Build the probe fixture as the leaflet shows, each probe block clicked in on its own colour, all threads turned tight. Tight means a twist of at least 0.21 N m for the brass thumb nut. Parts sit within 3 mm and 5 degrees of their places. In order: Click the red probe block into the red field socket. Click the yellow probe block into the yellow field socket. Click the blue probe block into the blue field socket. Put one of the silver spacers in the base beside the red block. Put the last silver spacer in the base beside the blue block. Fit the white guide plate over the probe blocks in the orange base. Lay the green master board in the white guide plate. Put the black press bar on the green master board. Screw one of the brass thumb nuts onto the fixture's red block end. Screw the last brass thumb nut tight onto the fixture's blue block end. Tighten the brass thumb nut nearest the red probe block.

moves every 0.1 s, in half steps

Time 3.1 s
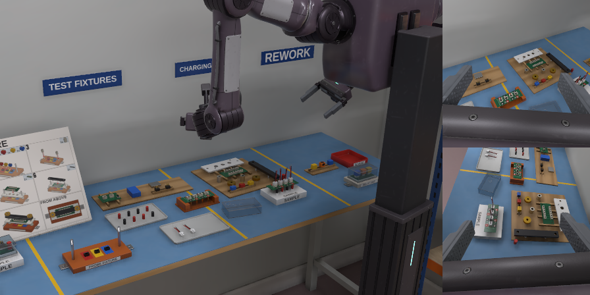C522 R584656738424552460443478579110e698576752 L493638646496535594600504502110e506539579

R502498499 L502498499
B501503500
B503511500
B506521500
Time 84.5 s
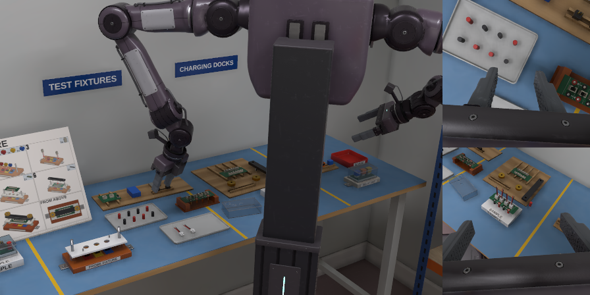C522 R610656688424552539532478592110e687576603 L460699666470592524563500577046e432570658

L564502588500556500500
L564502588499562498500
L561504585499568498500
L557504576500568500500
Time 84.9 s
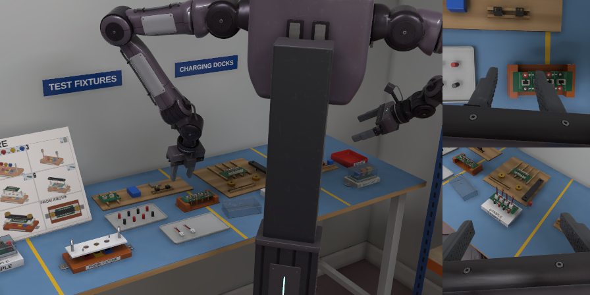C522 R611656688424552539532478592110e687576603 L474700686485593535592500540046e433574659

L557506569500568500500
L558508573500566500500
L562510580500566500500
L565512584500566500500e516532527
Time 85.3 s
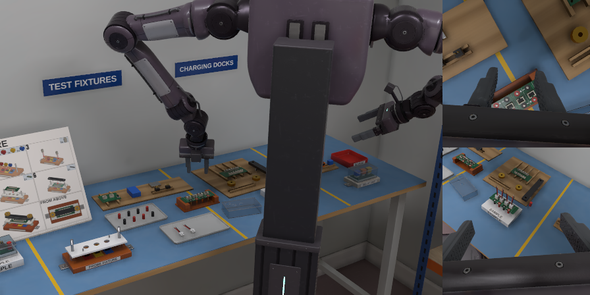C522 R610656688424552539532478592110e687576603 L487702703504593537599500489046e434579661

L567512583500564500500
L567510583500564500500
L564512580498564501500
L563510582500562500500
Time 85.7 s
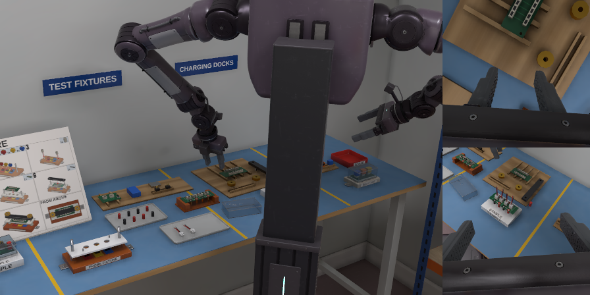C522 R610656688424552539532478592110e687576603 L502705722521593530582501443046e440588669

L562510580500556500500
L561514578500542500500
L556520574500528500500
L537528550500514500500
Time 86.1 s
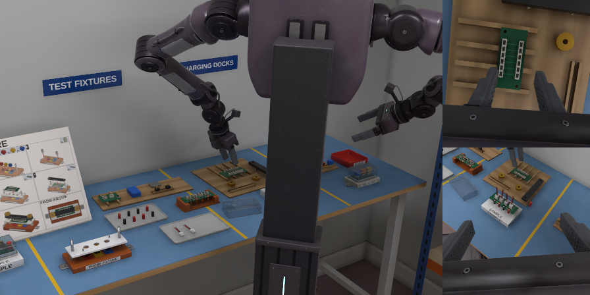C522 R611656688424552539532478592110e687575603 L515709740530593522558500419046e453598681

L519532524500504500500
L506522507
hold
hold
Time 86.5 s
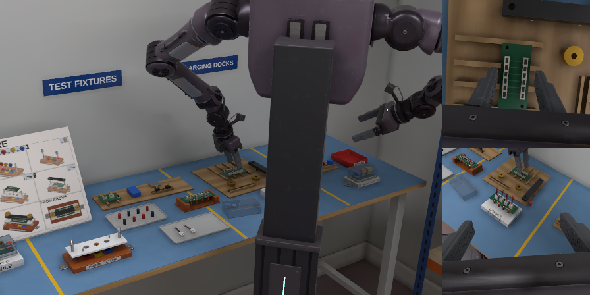C522 R611656688424552539532478592110e687575603 L518713743530593521557500418046e458602684

hold
hold
hold
hold
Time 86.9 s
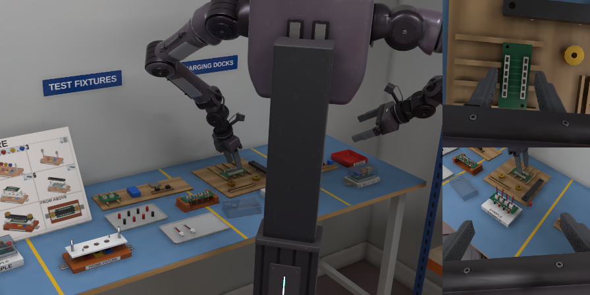C522 R611656688424552539532478592110e687575603 L518714743530593521557500418046e458602684

L498498499
hold
hold
hold
L499514498
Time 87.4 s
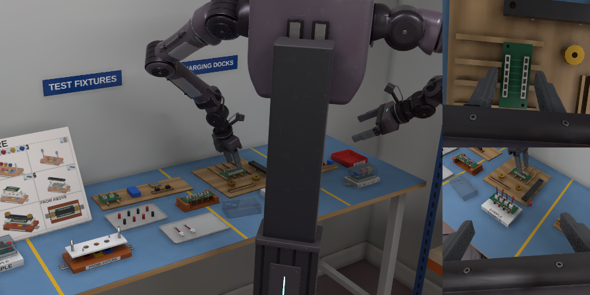C522 R611656688424552539532478592110e687575603 L518713743530593521557500418046e458602684

L498528499
L499528498
L499520498
L499510498
